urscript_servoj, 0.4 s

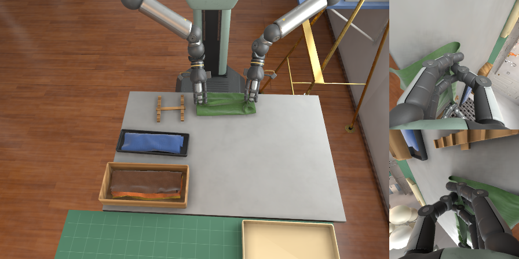R joints 107 17 -123 110 -50 -41 -5, 629 -38 825, 73 10 -68, -68 0 -73, 0, tips 0 -2 143, 23 -5 143, 0 12 150, -23 -8 143. L joints 102 53 -121 123 -34 -43 -42, 610 194 825, 73 -13 -67, 67 -1 74, 0, tips 0 3 143, 23 8 143, 0 -10 150, -23 7 143. Torso joints 605. Base. Camera 1456 16 1870, -54 -6 -84, -5 100 -4
servoj([1.8717, 0.2969, -2.1518, 1.9227, -0.8802, -0.7107, -0.0907]) # right
rq_move(255) # right
set_thumb([0.000, -0.002, 0.143]) # right
set_index([0.023, -0.005, 0.143]) # right
set_middle([0.000, 0.012, 0.150]) # right
set_ring([-0.023, -0.008, 0.143]) # right
servoj([1.7856, 0.9229, -2.1107, 2.1394, -0.5997, -0.7465, -0.7343]) # left
rq_move(255) # left
set_thumb([0.000, 0.003, 0.143]) # left
set_index([0.023, 0.008, 0.143]) # left
set_middle([0.000, -0.010, 0.150]) # left
set_ring([-0.023, 0.007, 0.143]) # left
set_torso([0.605])
set_base([0.000, 0.000, 0.0000])

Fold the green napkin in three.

servoj([1.8694, 0.2917, -2.1487, 1.9304, -0.9001, -0.7132, -0.0724]) # right
set_thumb([0.000, -0.010, 0.145]) # right
set_index([0.023, 0.008, 0.147]) # right
set_middle([0.000, 0.007, 0.147]) # right
set_ring([-0.023, 0.008, 0.147]) # right
servoj([1.7839, 0.9151, -2.1092, 2.1422, -0.6194, -0.7544, -0.7160]) # left
set_thumb([0.000, 0.010, 0.145]) # left
set_index([0.023, -0.008, 0.147]) # left
set_middle([0.000, -0.008, 0.147]) # left
set_ring([-0.023, -0.008, 0.147]) # left
set_base([0.000, 0.000, 0.0005])
